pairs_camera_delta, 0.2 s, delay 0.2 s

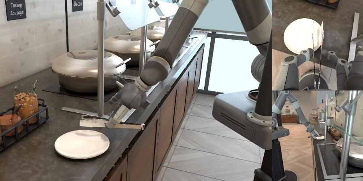R -93 114 1098, -62 72 32, 7 -35 93, 26, tips 0 -27 176, 30 121 160, 0 23 178, -30 121 160. Camera 574, 5 -94 -35

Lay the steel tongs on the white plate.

position x=-71 y=+31 z=-41 rotation rx=+0.2 ry=-9.0 rz=-3.2 grip=-15 thumb thumb_x=+0 thumb_y=+2 thumb_z=-1 index index_x=+0 index_y=+1 index_z=-1 middle middle_x=+0 middle_y=-3 middle_z=+0 ring ring_x=+0 ring_y=+2 ring_z=-2
